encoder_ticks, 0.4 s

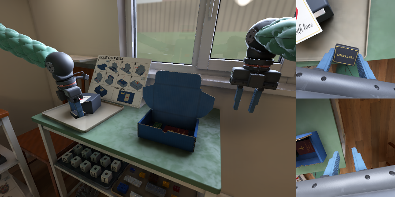R joints 108 59 -101 92 99 -94 24, 819 -453 932, 0 1 -100, 15 -99 -1, 32. L joints 118 45 -118 129 92 -69 68, 616 141 831, 13 -3 -99, -20 -98 0, 54. Torso joints 466. Base. Camera 306 -401 1121, 80 48 -37, 52 -85 2
3275,2718,902,3090,3177,980,2319,32,3389,2564,701,3514,3100,1263,2824,54,466,0,0,2048

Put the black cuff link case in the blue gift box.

3274,2717,902,3088,3177,980,2318,32,3410,2479,747,3447,3175,1238,2875,43,465,0,0,2048
